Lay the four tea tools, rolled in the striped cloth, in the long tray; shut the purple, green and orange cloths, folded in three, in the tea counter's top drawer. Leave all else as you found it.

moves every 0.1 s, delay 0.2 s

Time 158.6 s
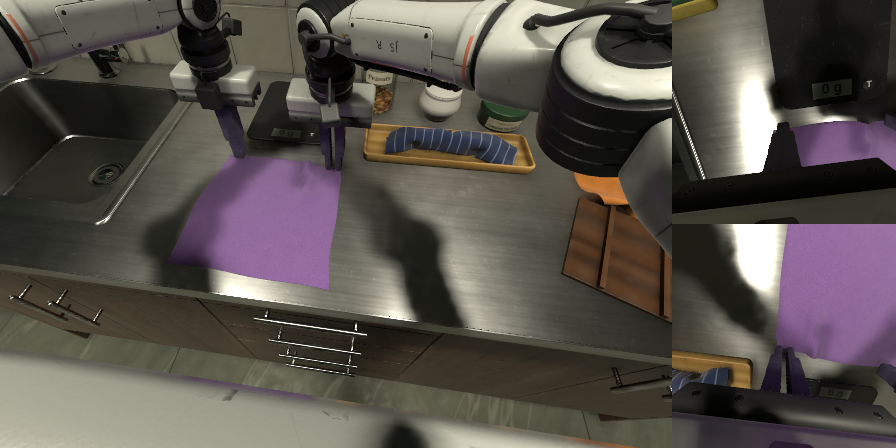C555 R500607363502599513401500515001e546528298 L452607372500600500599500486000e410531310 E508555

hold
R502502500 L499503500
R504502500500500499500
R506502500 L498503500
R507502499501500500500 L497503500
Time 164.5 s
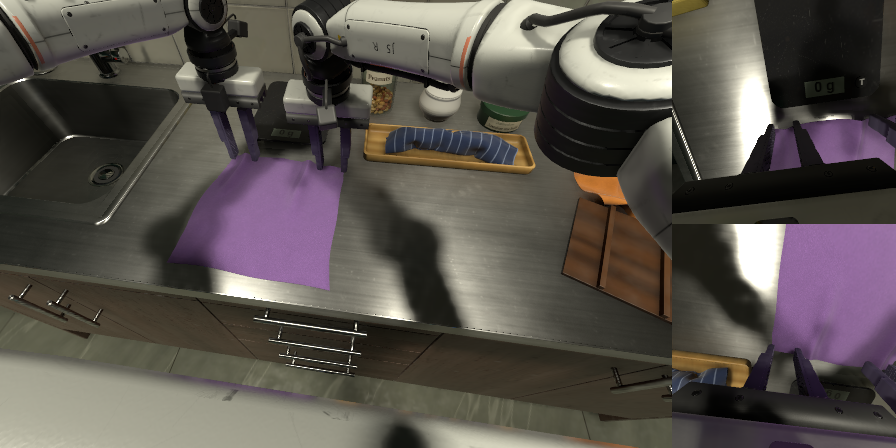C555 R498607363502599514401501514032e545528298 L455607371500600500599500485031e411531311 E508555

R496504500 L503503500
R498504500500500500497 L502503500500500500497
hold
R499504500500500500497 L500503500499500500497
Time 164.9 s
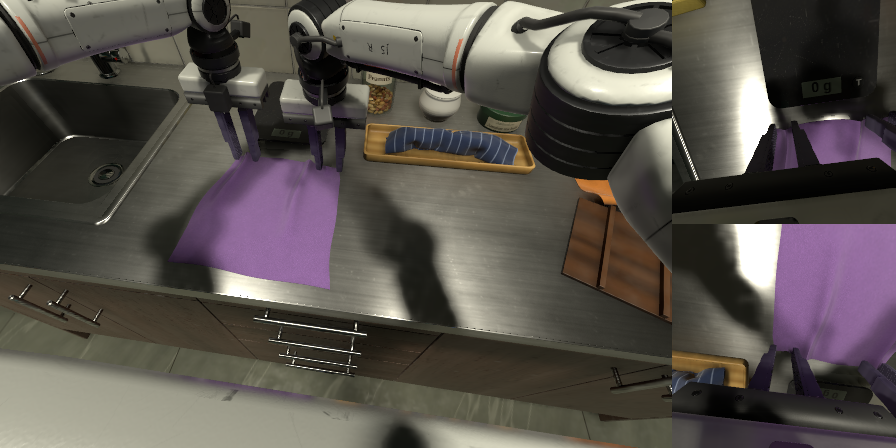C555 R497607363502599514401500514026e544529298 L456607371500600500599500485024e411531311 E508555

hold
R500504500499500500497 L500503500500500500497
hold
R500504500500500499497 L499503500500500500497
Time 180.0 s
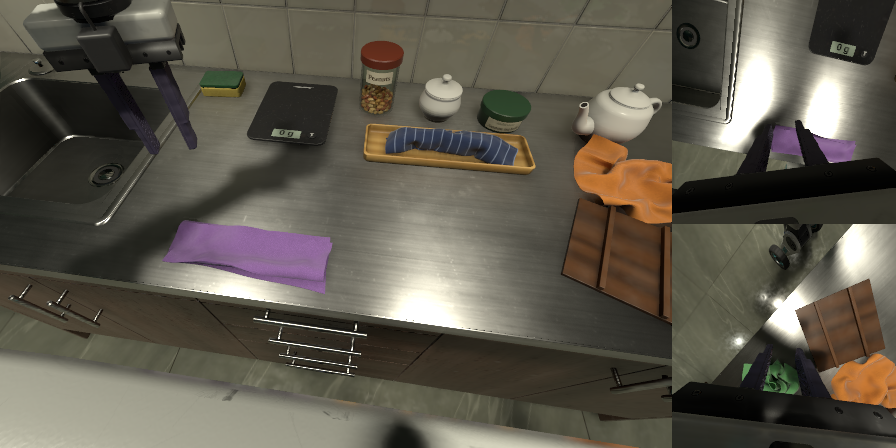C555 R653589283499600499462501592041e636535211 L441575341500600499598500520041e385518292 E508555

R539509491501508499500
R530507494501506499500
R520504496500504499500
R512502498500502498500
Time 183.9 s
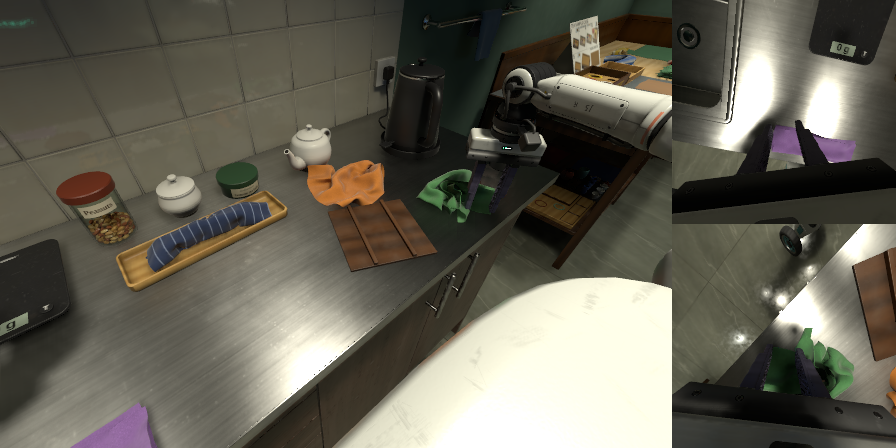C542 R583610388501600500404501527041e608539317 L382579259500600499551500586041e381522185 E460542

R500501500
hold
hold
hold
R500501500
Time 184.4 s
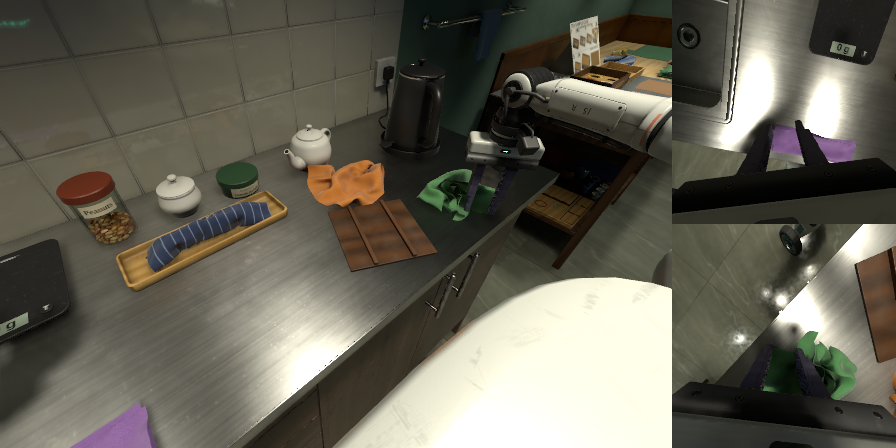C542 R583611388500600500404500527041e608539317 L382579259500600499551500586041e381522185 E460542

R500502500
hold
R500502500
R500503500
hold
hold
hold
hold
R500503500
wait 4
R501503500500500500497
hold
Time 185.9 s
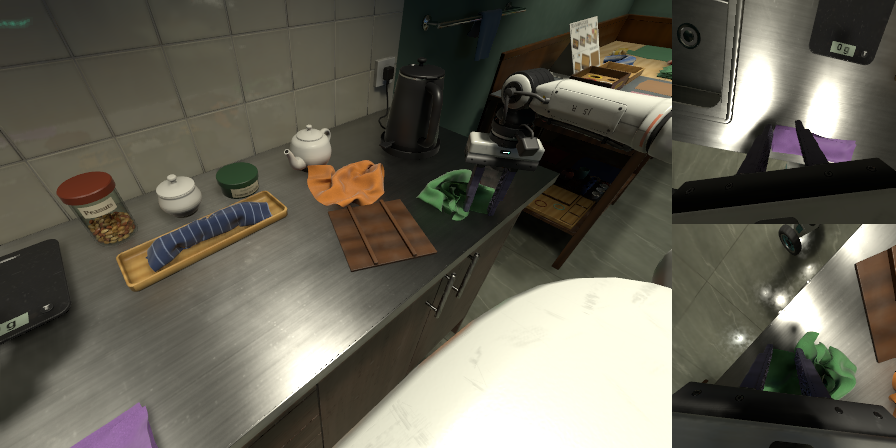C542 R583611388500600500404500527041e608539317 L382579259500600499551500586041e381522186 E460542

R500503500 L500500501
hold
R501503500499500499497
hold
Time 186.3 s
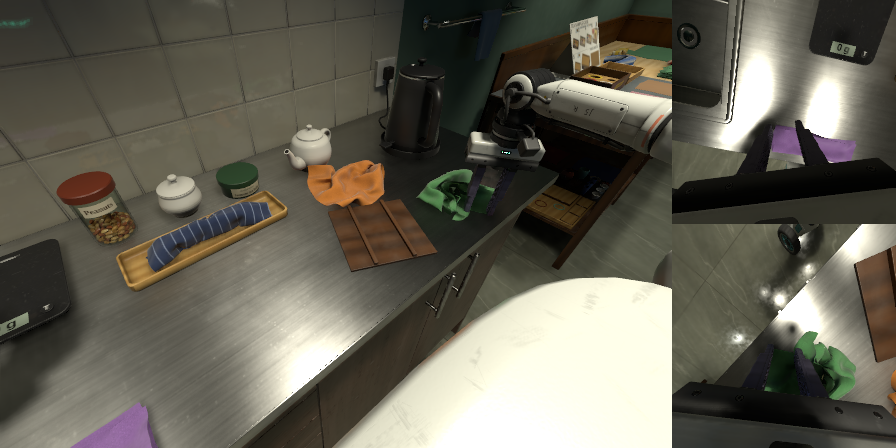C542 R582611388499600501404499527038e609539317 L382579259500600499551500586041e381522186 E460542

R502503499500500499497
hold
R502503500500500499497
hold
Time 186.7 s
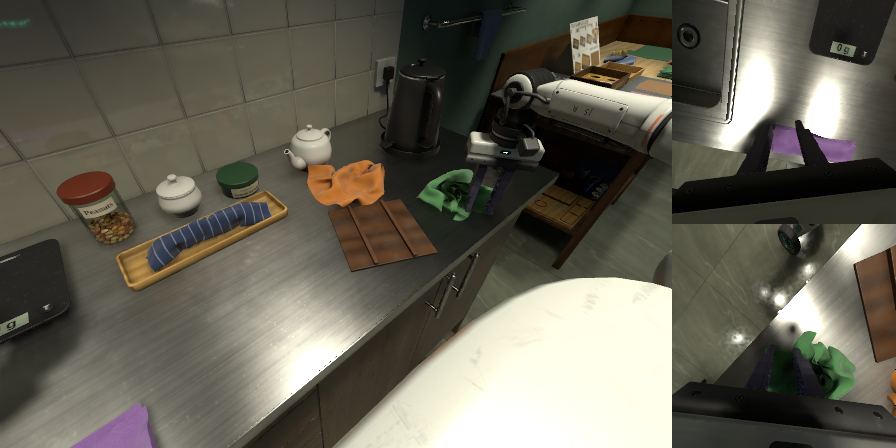C542 R582611388499600501404499527033e609539317 L382579260500600499551500586041e381522186 E460542

R501503500499500499497
hold
R502503499499500499497
hold
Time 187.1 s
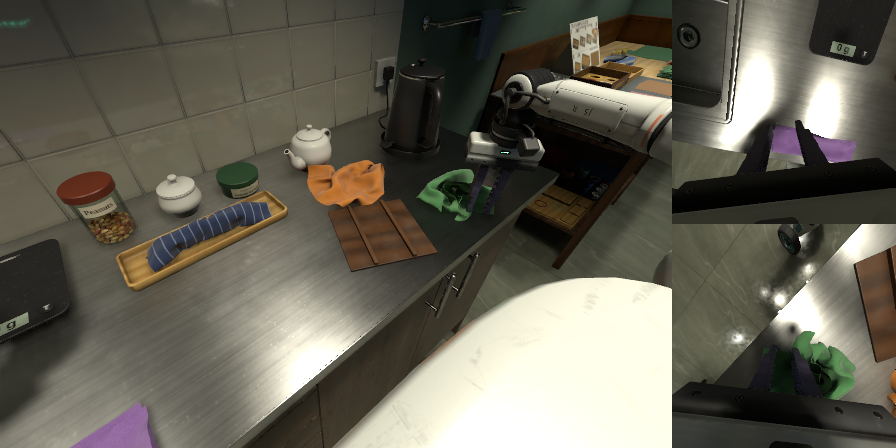C542 R582611388499600500404499526027e608539317 L382579260500600499551500586041e381522186 E460542

R502503499500500499497
hold
R502503500499501499497
hold
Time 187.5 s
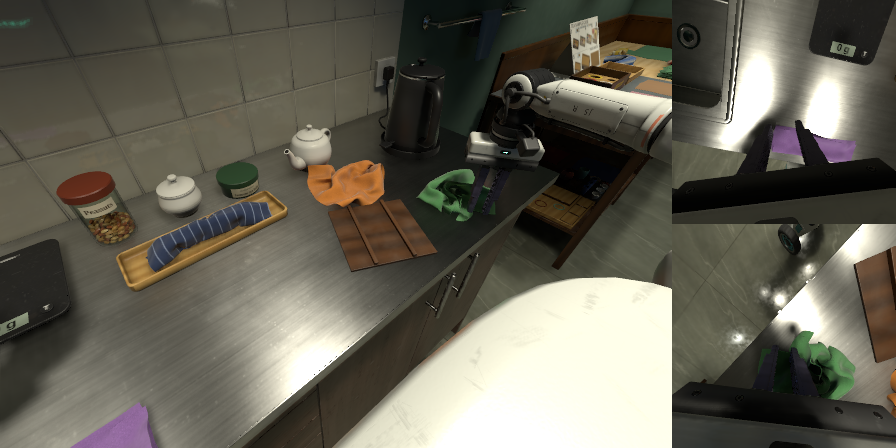C542 R582611388499600501404499526021e609539317 L382579260500600499551500586041e381522186 E460542

R502503500500500499497
hold
R502503499500500499497
hold
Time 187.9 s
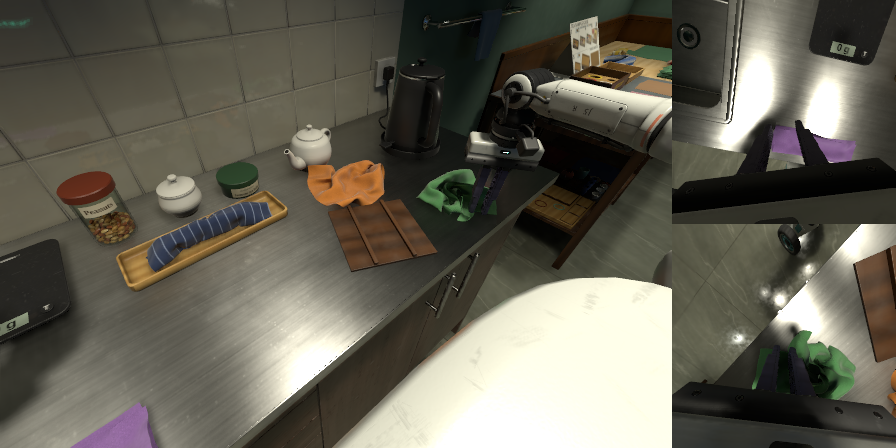C542 R582611388499600501404499527016e609539317 L382579260500600499551500586041e381522186 E460542

R501503500499500499497
hold
R502503499499500499497
hold
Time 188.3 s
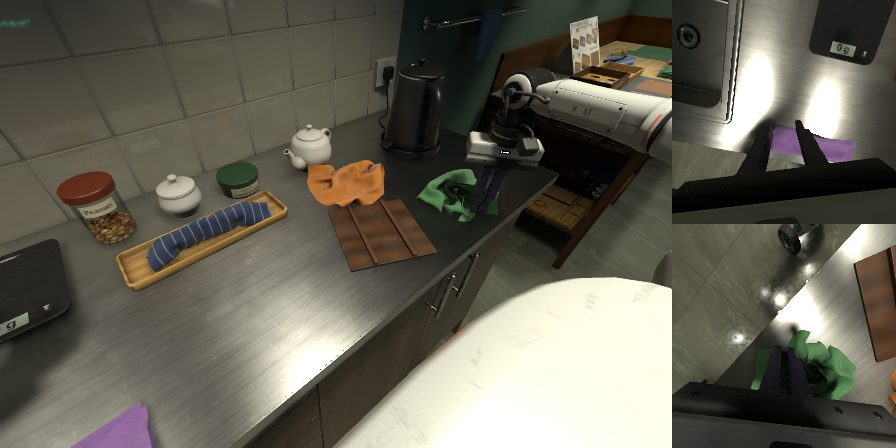C542 R582611388500600500404500527010e608539317 L382579259500600499551500586041e381522186 E460542

R502503499500500499497
hold
hold
hold
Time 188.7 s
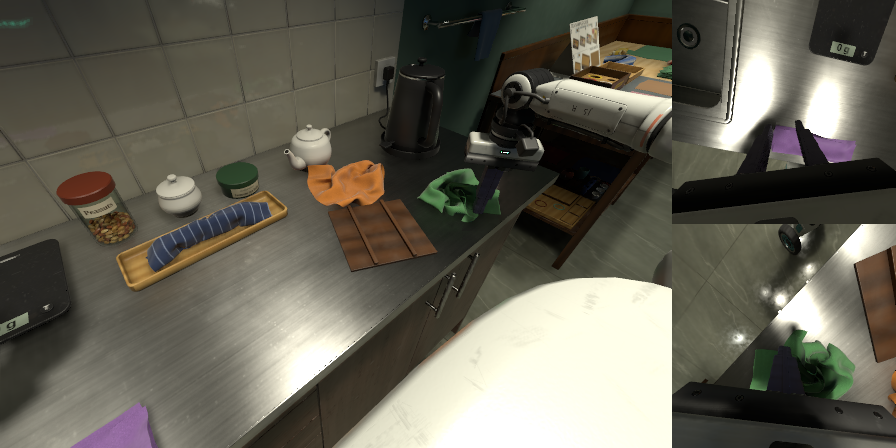C542 R582611388500600501404500527000e609539317 L382579259500600499551500586041e381522186 E460542

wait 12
R502500500
R502496500499499500500
R500492500
R499491500499499500500
R500494500
R500498500
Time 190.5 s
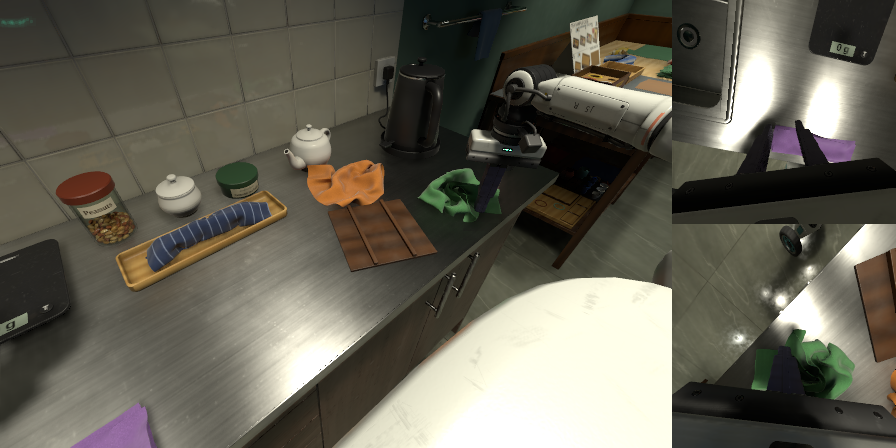C542 R583609388500600500403500526000e608538317 L382579259500600499551500586041e381521185 E460542

hold
hold
R501500501500499500540
R502500502500498500540
R503500503500497500540
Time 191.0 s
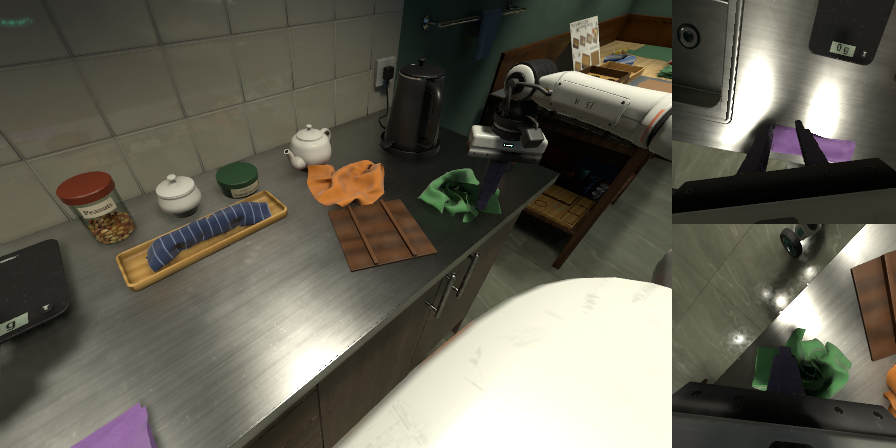C542 R583608388500600499403500525000e608538317 L382579259500600499551500586041e381522185 E460542

R504499504500496500540
R505499505500495500530
R505499505500495500500
R504499504501496500500
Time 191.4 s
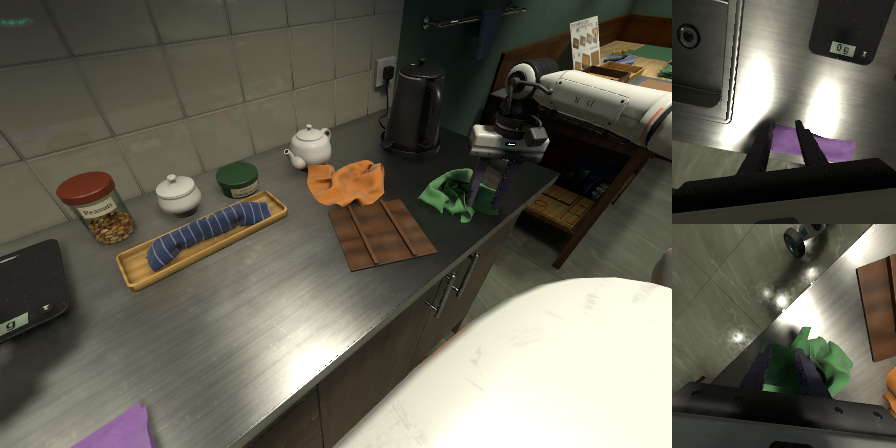C542 R584607389500600499402500520060e607538318 L382579259500600499551500586041e381522185 E460542

R503499502
R501500501500499499500
R500500501
hold
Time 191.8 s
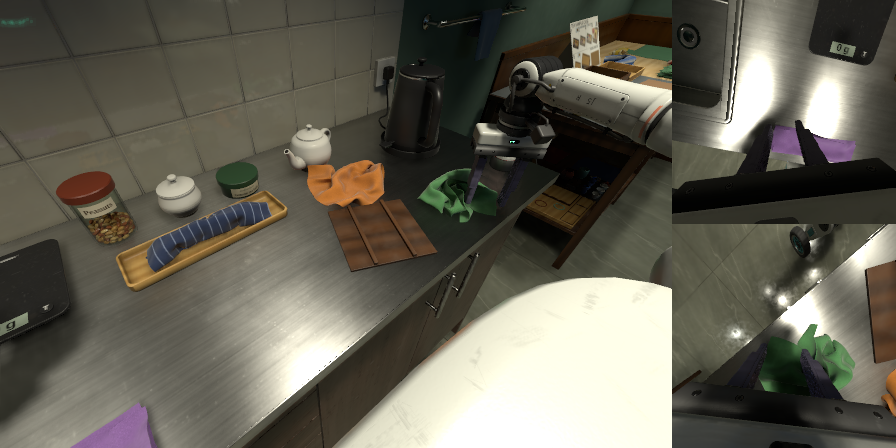C542 R586607390500600500401500515062e607538319 L382579259500600499551500586041e381522185 E460542

hold
hold
R500501500
R500503500
R500505500
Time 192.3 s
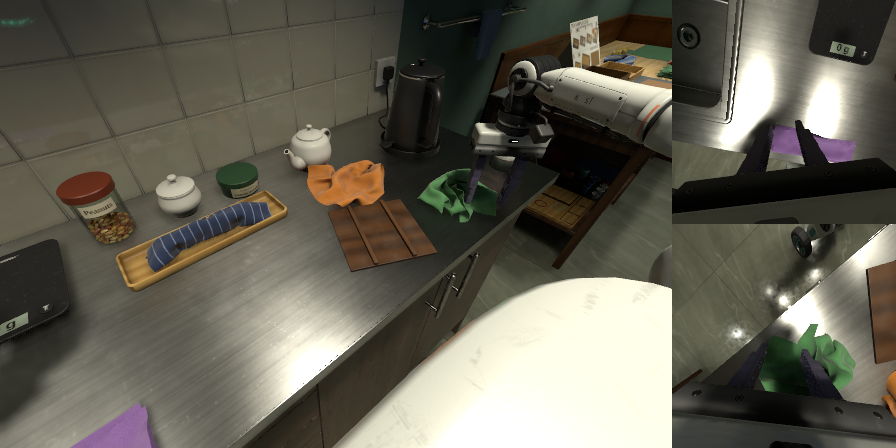C542 R586607391501600499401501515062e607538319 L382579259500600499551500586041e381522185 E460542

R500506500
R500506500
R500505500
R500504500
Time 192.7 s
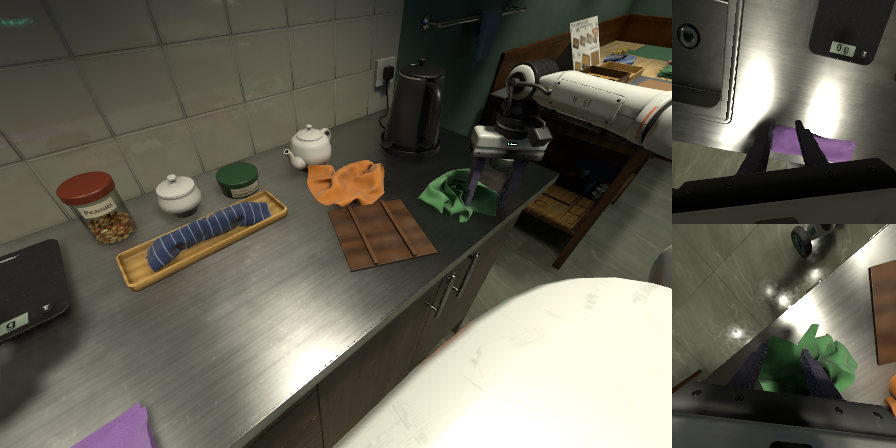C542 R586609391501600499401501515062e607538319 L382579259500600499551500586041e381522185 E460542

R500503500
R500502500
hold
hold
